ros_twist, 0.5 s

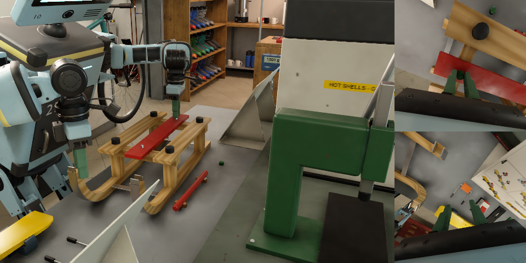R 448 -341 1054, 1 0 -100, 76 -65 1, 43. L 390 259 984, 0 0 -100, 23 -97 0, 18. Base. Camera 972 -900 1436, -36 85 -38, 92 40 1

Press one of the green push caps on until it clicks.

right_twist: {linear: {x: 0.000, y: 0.000, z: 0.000}, angular: {x: 0.00, y: 0.00, z: 0.00}}
right_gripper: {position: 0.043}
left_twist: {linear: {x: 0.001, y: 0.000, z: -0.024}, angular: {x: 0.00, y: 0.00, z: 0.00}}
left_gripper: {position: 0.000}
cmd_vel: {linear: {x: 0.000, y: 0.000}, angular: {z: 0.000}}
